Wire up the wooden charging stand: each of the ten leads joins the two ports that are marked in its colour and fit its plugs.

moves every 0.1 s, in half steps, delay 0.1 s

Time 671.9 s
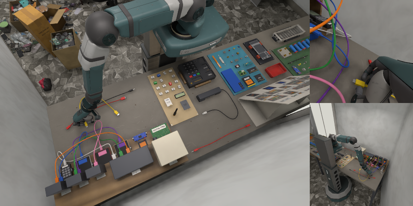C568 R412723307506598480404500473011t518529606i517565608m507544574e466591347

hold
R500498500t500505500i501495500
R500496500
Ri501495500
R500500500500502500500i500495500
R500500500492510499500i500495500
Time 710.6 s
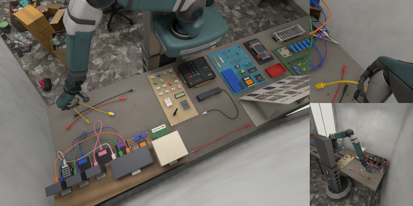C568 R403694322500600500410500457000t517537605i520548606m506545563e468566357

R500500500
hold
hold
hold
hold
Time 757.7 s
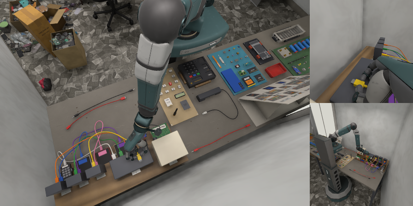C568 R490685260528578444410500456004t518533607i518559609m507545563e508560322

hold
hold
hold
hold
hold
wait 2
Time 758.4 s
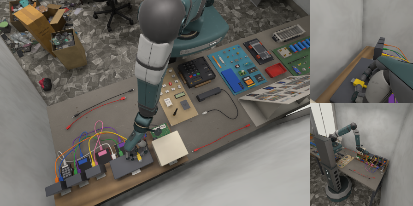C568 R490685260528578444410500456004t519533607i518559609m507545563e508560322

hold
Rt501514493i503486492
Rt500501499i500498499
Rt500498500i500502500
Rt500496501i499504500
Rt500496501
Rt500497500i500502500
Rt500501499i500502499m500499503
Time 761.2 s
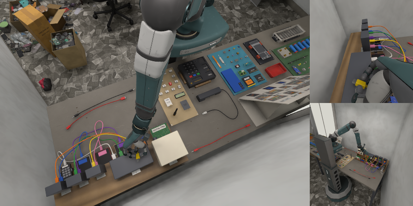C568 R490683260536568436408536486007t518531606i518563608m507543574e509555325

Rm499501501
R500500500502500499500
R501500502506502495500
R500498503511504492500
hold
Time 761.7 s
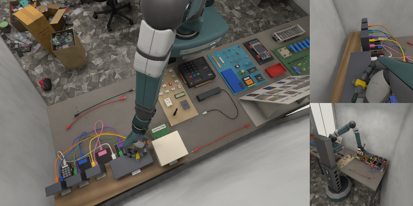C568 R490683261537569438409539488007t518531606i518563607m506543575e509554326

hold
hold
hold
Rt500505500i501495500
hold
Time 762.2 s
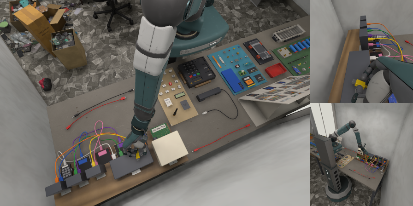C568 R490683261538570439409540490007t518531606i518563607m506544575e509553326

hold
Rt500499499i500499499m500500499
Rt500501498i500497498m501500498
Rt500502498i500496498m501500497
Rm500500497
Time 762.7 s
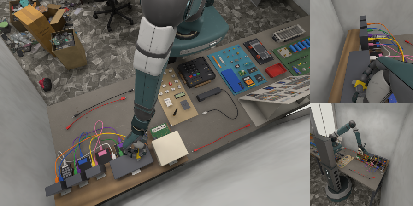C568 R490683261538570439409540490004t518533606i518560608m506544573e509553326

Rt501504499m500500497
Ri501496498m500500497
Rt501505498m500500497
Rm500500497
hold
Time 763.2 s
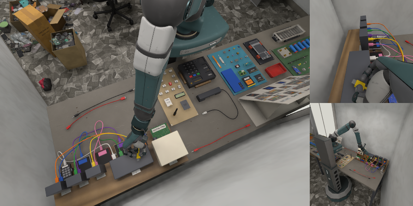C568 R490683261538570439409540490004t518533606i518560608m506544569e509553326

Rm500500497
hold
R500500500496492508500
R502500499493484518500t500504498m500501498
R502500499492480523500m500501498
R502500499492478526500
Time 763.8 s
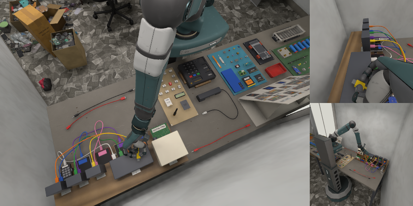C568 R490683261537571440407532482004t518533606i518560608m506544565e509555325

R502500499490478527500
R502500499490478530500
R502500499492480529500
R502500499492482526500
R502504499492492516500
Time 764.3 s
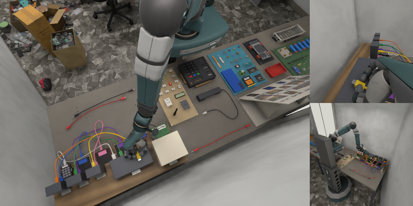C568 R490683261529575441408505461004t518533606i518560608m506545564e508558323

R502508499490500503500
R502508499492504496500
R501506502495504496500
R500504500496502498500
hold
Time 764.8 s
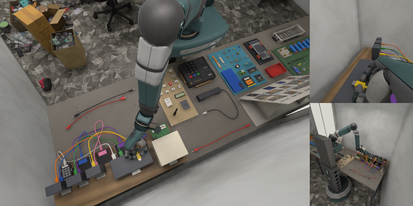C568 R490684260527572436408500461004t518533606i518560608m506545564e507562321

hold
hold
Rt500509495i501492496m500500502
R500502500t502517491i503485492
Rt502523486i504479487m500500501
Rm500500499
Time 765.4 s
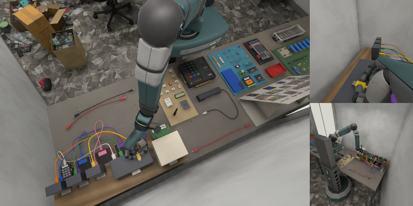C568 R490684260527571435408500461004t518533606i518560608m506545565e507562321

Rt503523485i505479486m500500498
hold
hold
R500496503
R499490506501500502500
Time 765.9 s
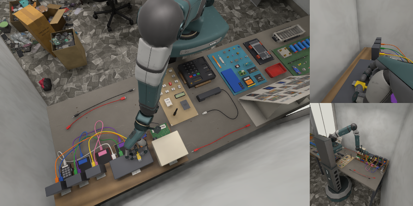C568 R490684260527571436408500461004t519533607i518559608m506545563e507562322

R494488512
R490490523502502503500
R484494535504504502500
R480496540502504503500t501524483m500500499
R480500543502504503500
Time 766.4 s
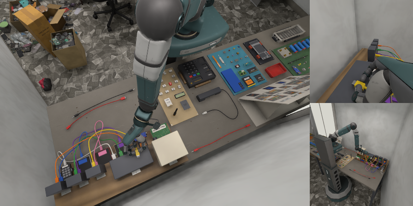C568 R487682267525573437407499463004t519533607i518559608m506545563e505558325

R480504543505504504500
R484518532505502504500
R490534520
R495538506502498503500
R499532498502498503500
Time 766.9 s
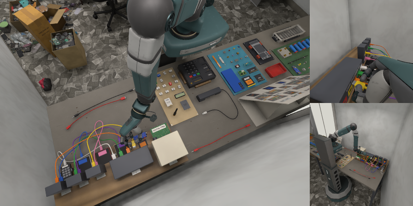C568 R483687275521576439406497465004t519533608i518559608m506545563e501563324

R500522497501498502500
R500514497501498502500
R502508499
hold
hold
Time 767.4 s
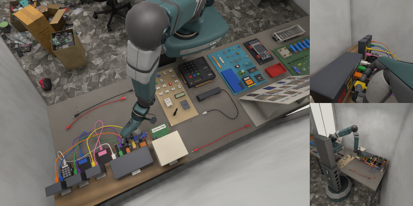C568 R483691274521577440407496463004t519533608i518559608m506545563e500566323

R500502497503498500500
R504504495
R504504495
R504504495501498502500
R502502496
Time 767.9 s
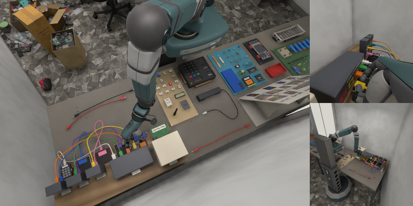C568 R484692273521578441408496462004t519533608i518559608m506545563e501566322

hold
hold
R500500497
hold
R502500496500500500500
hold
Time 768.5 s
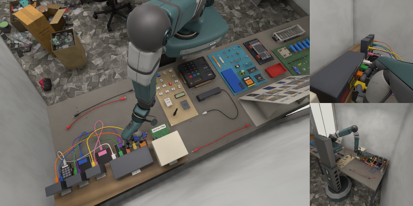C568 R484692273522578442408496461004t519533607i518559608m506545563e501567322

R501500494
R501500494
R500500493500498500500
R500502490
R500502490
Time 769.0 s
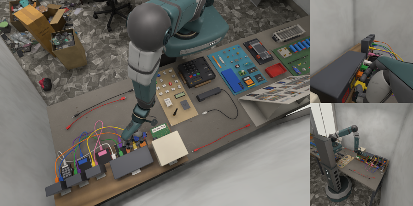C568 R484692272522578442408496461004t518533607i518559608m506545563e501566322

R500502490
hold
hold
hold
R500504490
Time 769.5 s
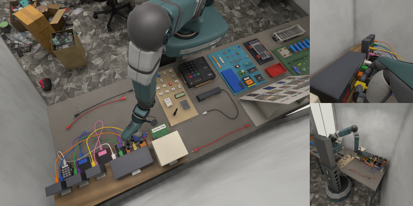C568 R484692272522578442408497461004t517533607i518559608m506545563e501566322

R500506490
hold
R498504497
hold
R499504498
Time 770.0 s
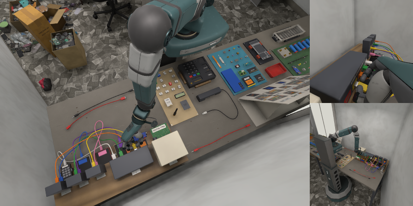C568 R484693271522578442408496460004t516533608i518559608m506545563e502567321

hold
hold
Rt503524482i504480487
R498502501
R496498508502502499500
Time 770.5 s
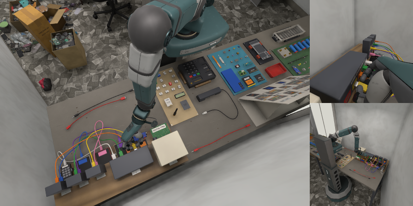C568 R484693271522578442408496460004t516533607i519559608m506545563e501567322

R496488511
R498476511500502497500
R500464510500502497500
R502456506500502497500i504478484
R506458491500500497500
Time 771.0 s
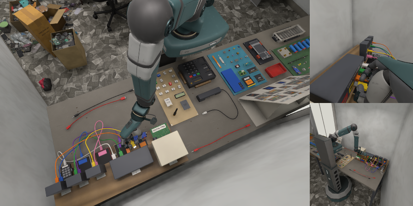C568 R484685273522578442407498463002t516536605i519561611m506545563e502559325

R516472471500496497500t504520486i505476481
R520486457500494497500t504512496i506475478
R521494452500492497500t502504508i505480482
R519502456500494497500
R517508462500494497500t500502508i505479481
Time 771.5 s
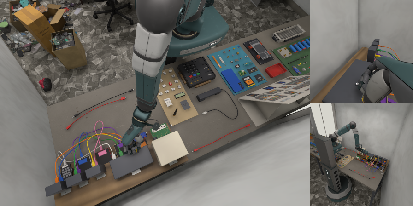C568 R488682263527578443409501458000t521556592i519553611m506545562e507557325

R512512473t500503505i506478478
R506512485
R505512494t499504502i506477476
hold
Rt499503504i507477476
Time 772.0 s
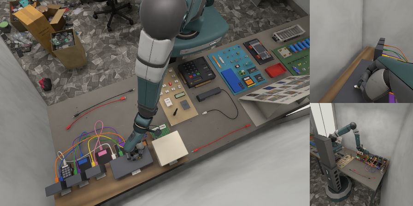C568 R490684259528578444410501456000t523559593i519552612m506545562e508559323

R502504499
hold
R502504496
R504502492500498500500
R506502488
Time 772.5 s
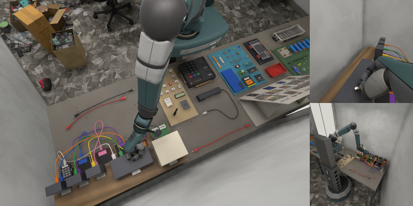C568 R490684259529578444410501456000t524560594i519552612m506545562e509559323

R508502487t498503502i507476475
R507500490500498500500t497501504i506478478
R504498492t498503502i507476475
R504494495t497502503i506477477
R502490499t496499506i505480481m500501499
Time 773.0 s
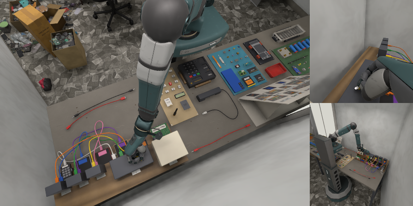C568 R492683256529578445411501455000t524560594i519552612m506545562e510559322

R500484500t496496508i504484485m500501498
R498482501t496494509i504486487m500501499
R500486503t495485512i500500497m500499503
R501492502t496489510i501498497m500498507
Rt497492509i502494495
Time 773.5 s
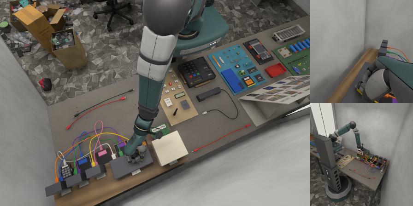C568 R492680256529578444411501455000t521555596i519551610m506544564e510556324

Rt499499505i503487490m500500503
Rt498495507i501492493
Rt496492508i497497496m500500501
Rt497488510i499500498m500500503
Rt499493508i501496495m500500499
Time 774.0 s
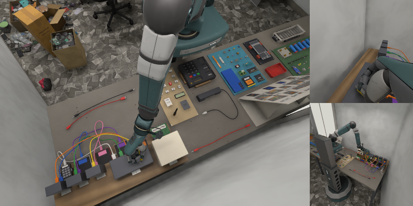C568 R492680256529578444411501455000t519554597i519551610m506544569e510556324

Rt500495507i502493494m500500497
Rm500500497
Rt499492509i500496496m500500497
Rt498490510i498500498m500501498
Rm500500502
Ri501498497m500499505
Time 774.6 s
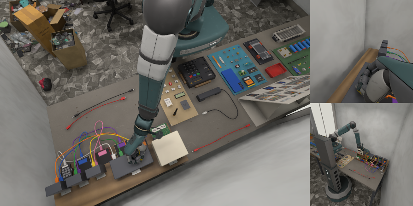C568 R492680256529578444411501455000t519554597i519552610m507544564e510556324

Rt499491509m500499506
hold
Rm500500502
Rm500500501
Rm500500501
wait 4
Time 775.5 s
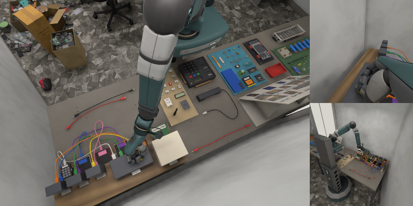C568 R492680256529578444411501455000t519554597i520552610m507543571e510556324

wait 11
R498494501t499491508i500498497
R498486504t498486510i499502498m500500501
R499486508500502500500t498479510i499511498m500500502
R500492513t498474510i498517498
R498496511t498475507m500500502
R497498510
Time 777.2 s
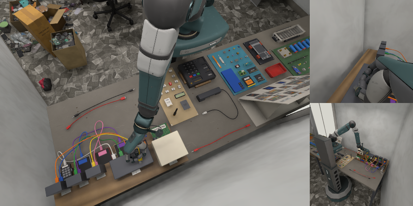C568 R491677258529578444410501455005t517534606i518564608m507543573e510553326

R499500506t500494500
hold
hold
hold
hold
R498504501500506493500t500502500i500497499
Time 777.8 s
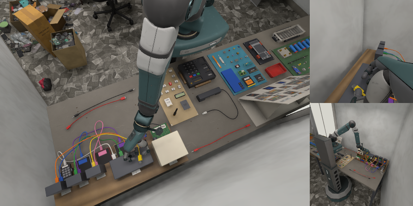C568 R491677259529578444410501456017t517525606i517569608m507543574e510553326

R498508501501512484500t501509497i502490496m500500498
R498510501500516480500t500503499i500496498m499500500
R498514501502518479500t501511496i502490496m500500498
R500518500502516479500t500499501i500500501m500500501
R500520497501514482500t500505498i501493498m500500499
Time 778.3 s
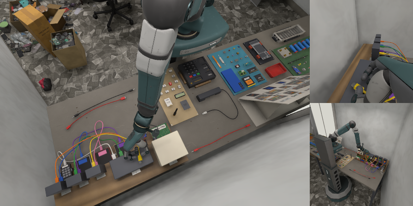C568 R491680259533573441407516467004t518532604i518561605m506543572e510555325

R502518496500508490500t500495503i499505503m500500502
R502516496
hold
R499502498
R500500500
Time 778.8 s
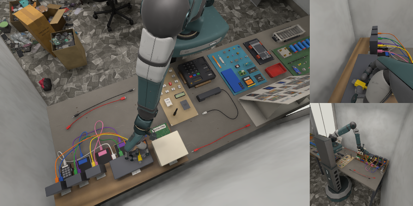C568 R492684258535571439407522472010t518529607i518564608m506543574e509557323

hold
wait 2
R500500503
R498500504
hold
hold
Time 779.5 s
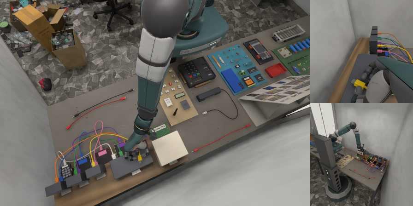C568 R491684259535571439406522472010t518529607i518564608m506543574e509557323

hold
Rt500505500i500495500
hold
hold
hold
Rt500500499i500498499m500500499
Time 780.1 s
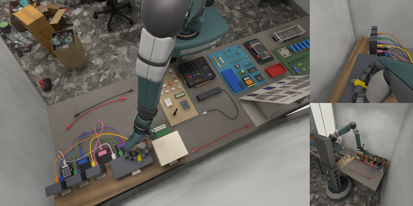C568 R491684259535571439406522472005t518532607i518561608m506543574e509557323

Rt500502497i501496498m500500497
hold
Rt501504498i501495499m500500497
Ri501495498m500500497
Rm500500497
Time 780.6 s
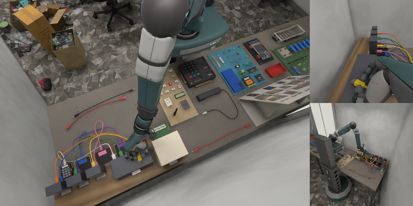C568 R491684259535571439406522472005t518532607i518560608m506543570e509557323

Rt500504498m500500497
Rm500500497
hold
Rt500502499i500498499m500500499
Rt501500500i500500501m500500502
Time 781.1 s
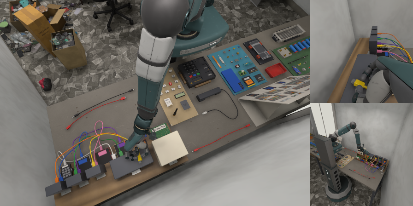C568 R491684259535571439406522472005t517532607i519560608m506543566e509557323

Rt500498500i500502500m500500502
Rt500497500i500503500
hold
Rt500499500i499503500m500500503
R500498500505500496500m500500504
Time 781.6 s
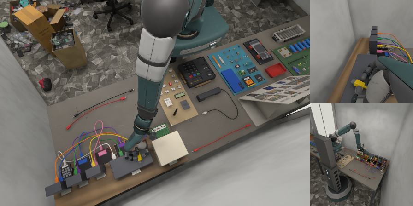C568 R491684259535571439406522472009t518529607i518563608m506543569e509557323

R500498500515500494500m500500504
R500496500521498492500m500500503
R499496498521498492500
R499498498518498494500
Rm500501501
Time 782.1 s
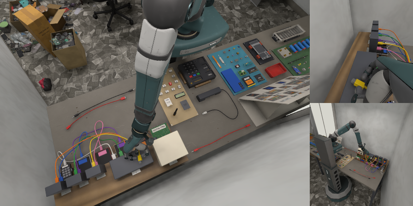C568 R491683259540578451408532476010t518529607i518564608m506543573e510554325

R500500500502500499500
hold
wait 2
Rt500505500i501495500
hold
Ri501495500
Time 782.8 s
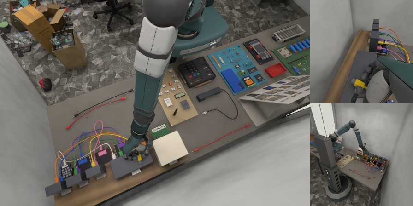C568 R491683259540578452409532476005t518532607i518561608m506544574e510554326

Ri500495500
Rt500499499i500498499
Rt500502497i500497497m500500497
Ri501497497
Rt501505497i501496498m500500497
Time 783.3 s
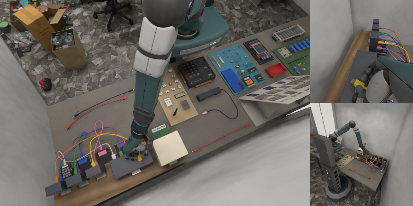C568 R491683259540578452409532476005t518532606i518560607m507544572e510554326

Rt500503499i500496499m500500497
Rt500502499i500497499m500500497
Rm500500497
hold
hold
R500500500498492507500
